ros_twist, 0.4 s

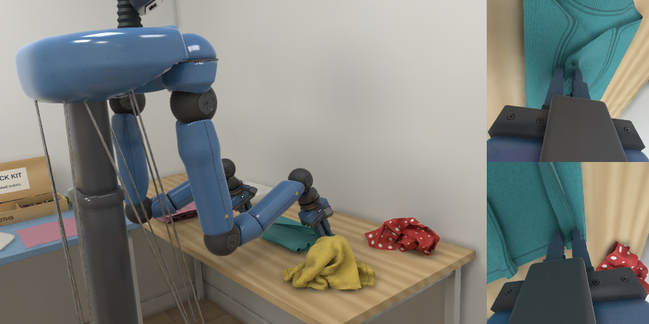R 530 -190 823, 43 0 -90, 90 0 43, 16. L 457 120 826, 41 0 -91, 91 0 41, 16. Base. Camera -458 -1184 1368, 56 81 -20, 81 -58 -7

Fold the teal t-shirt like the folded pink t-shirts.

right_twist: {linear: {x: -0.011, y: 0.001, z: 0.002}, angular: {x: 0.02, y: 0.27, z: 0.00}}
right_gripper: {position: 0.021}
left_twist: {linear: {x: -0.013, y: 0.001, z: 0.000}, angular: {x: 0.00, y: 0.24, z: 0.00}}
left_gripper: {position: 0.021}
cmd_vel: {linear: {x: 0.000, y: 0.000}, angular: {z: 0.000}}
